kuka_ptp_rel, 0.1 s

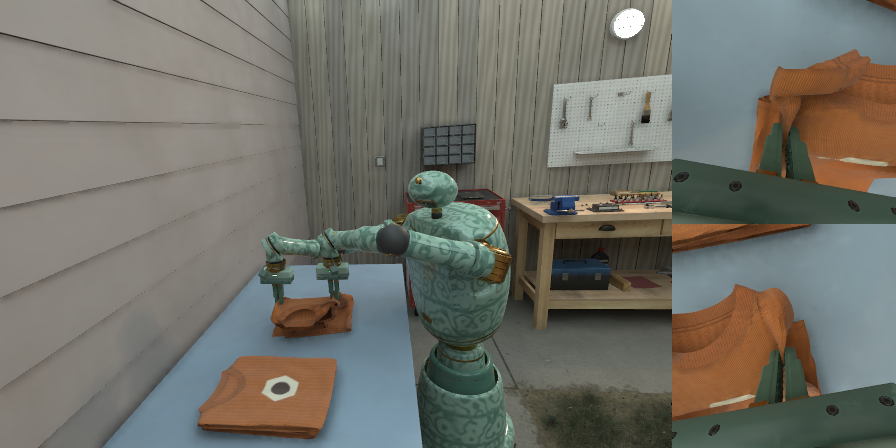R joints 93 7 -46 45 104 -138 16, 677 -155 146, 3 2 -100, 89 -46 2, 5. L joints 125 -7 -109 75 144 -91 164, 489 -87 148, 0 1 -100, 88 -47 0, 6. Torso joints 229. Base. Camera 850 1019 723, -32 -91 -25, -93 35 -7

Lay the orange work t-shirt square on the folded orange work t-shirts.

R: PTP_REL {A1 -0.26, A2 0.66, A3 -0.19, A4 1.09, A5 1.07, A6 -1.11, A7 1.09}
R: GRIP(6.9)
L: PTP_REL {A1 -0.22, A2 -0.40, A3 0.25, A4 -0.37, A5 0.17, A6 0.20, A7 0.00}
L: GRIP(6.3)
